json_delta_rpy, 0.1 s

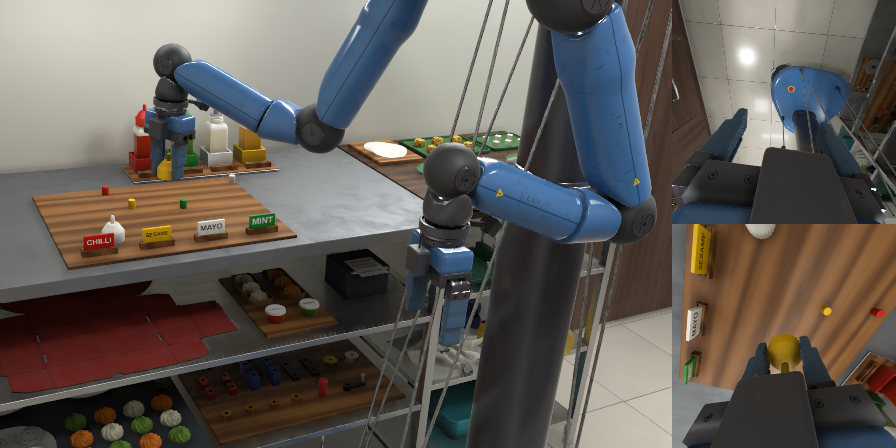R 454 -504 111, 5 -3 -100, 62 -78 5, 42. L 222 216 114, 0 0 -100, 0 -100 0, 94. Base. Camera 779 1113 673, -37 -85 -38, -92 38 7

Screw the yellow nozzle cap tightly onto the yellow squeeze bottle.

{"right": {"position": {"x": -14.3, "y": -22.8, "z": 6.8}, "rotation": {"roll": -0.7, "pitch": -0.4, "yaw": 1.0}, "grip": 0.42}}
